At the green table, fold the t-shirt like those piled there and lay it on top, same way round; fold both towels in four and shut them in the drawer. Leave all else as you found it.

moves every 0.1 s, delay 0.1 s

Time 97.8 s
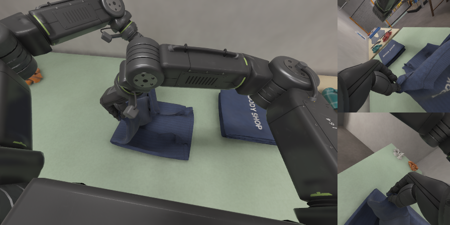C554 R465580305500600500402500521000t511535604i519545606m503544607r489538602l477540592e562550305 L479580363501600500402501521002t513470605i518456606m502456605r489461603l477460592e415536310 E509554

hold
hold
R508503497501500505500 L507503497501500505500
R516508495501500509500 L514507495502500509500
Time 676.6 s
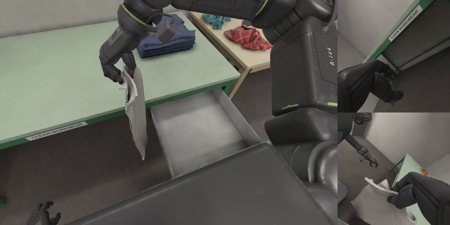C557 R474558311500600500405500469003t513532604i518545606m503550605r489541603l477571592e566530328 L394655240470591530565542437035t513484604i518437605m503437605r490437602l477435592e461594157 E480557

B500440500
B500437499
B499438499
B499441500
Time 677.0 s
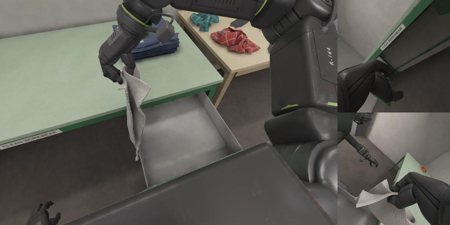C557 R473558311500600500405500469003t513532604i518545606m503550605r489541603l477571592e563530327 L393655240469590530565543437035t513484604i518437605m503437605r490437602l477435592e458594156 E480557

B500447500
B500456500
B500467500
B500480500
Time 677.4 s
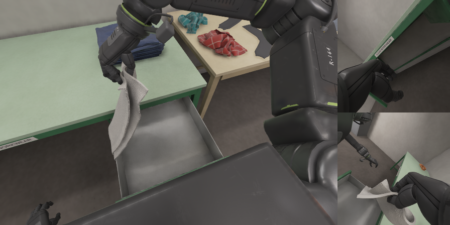C557 R473558311500600500405500469003t513532604i518545606m503550605r489541603l477571592e563530327 L392654239469590529565543437035t513484604i518437605m503437605r490437602l477435592e459594156 E480557

hold
hold
hold
hold
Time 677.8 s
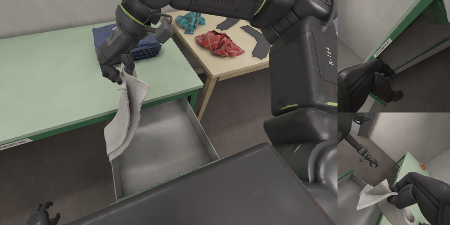C557 R473558311500600500405500469003t513532604i518545606m503550605r489541603l477571592e566530328 L392655240470591530565543437035t513484604i518437605m503437605r490437602l477435592e462594158 E480557

hold
hold
hold
hold
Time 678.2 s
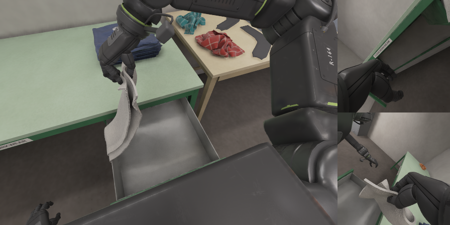C557 R473558311500600500405500469003t513532604i518545606m503550605r489541603l477571592e566530328 L392655240469590530565543437035t513484604i518437605m503437605r490437602l477435592e461594157 E480557

hold
E507502
E529509
E557516
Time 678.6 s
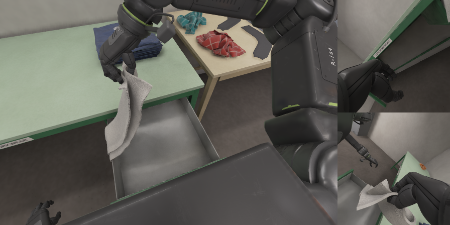C557 R474558312500600500405500470003t513532604i518545606m503550605r489541603l477571592e567530327 L393655241470590530564543436035t513484604i518437605m503437605r490437602l477435592e460594158 E481557

E575522
E572520
E548514
hold
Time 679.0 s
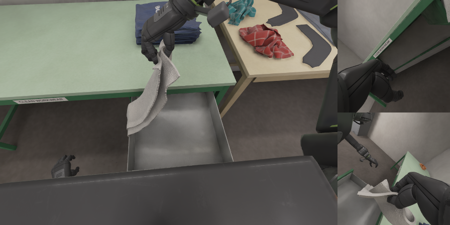C562 R497557317500600500400500498003t513532604i518545606m503550605r489541603l477571592e591529306 L399653273480590537543543420035t513484604i518437605m503437605r490437602l477435592e441593174 E497562

hold
hold
hold
hold
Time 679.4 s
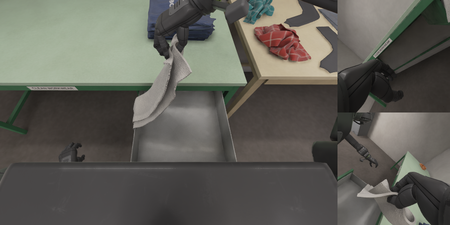C563 R502556318500600500400500503003t513532604i518545606m503550605r489541603l477571592e595529302 L402653278482590538539543418035t513484604i518437605m503437605r490437602l477435592e438593177 E500563

hold
hold
hold
hold
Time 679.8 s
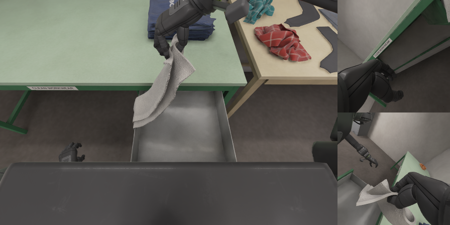C563 R502556318500600500400500503003t513532604i518545606m503550605r489541603l477571592e595528301 L402653278482590538539543418035t513484604i518437605m503437605r490437602l477435592e438593177 E500563

R505509499
R510520500500500501500
R514528500500500502500
R515532500
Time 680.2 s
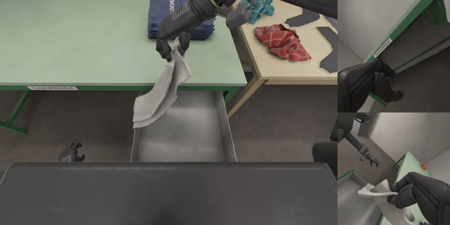C563 R503560318500600500400500503003t513532604i518545606m503550605r489541603l477571592e596530301 L402653278482591538539543418035t513484604i518437605m503437605r490437602l477435592e438593177 E500563

R516532500500500502500
R516533500500500502500
R516533500
R516533499500500502500e516518488
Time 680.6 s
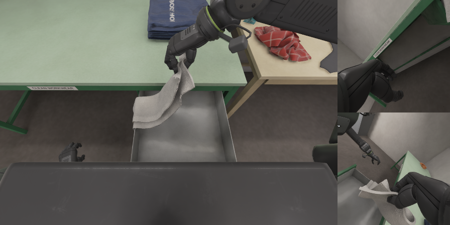C563 R508570318497600500400497503003t513532604i518545606m503550605r489541603l477571592e602537298 L402653278482591538539543418035t513484604i518437605m503437605r490437602l477435592e438593177 E500563

R516532499501500502500e516517487
R516532499e515516487
R516532499501500502500e515516486
R515533499500500502500
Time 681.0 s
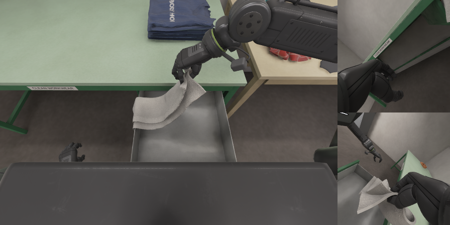C563 R513581319495600500400495503003t513532604i518545606m503550605r489541603l477571592e607543295 L402653278482590538539543418035t513484604i518437605m503437605r490437602l477435592e438593177 E500563

R515534499500500502500
R515534499500500502500
R516533499500500502500
R516532499500500502500
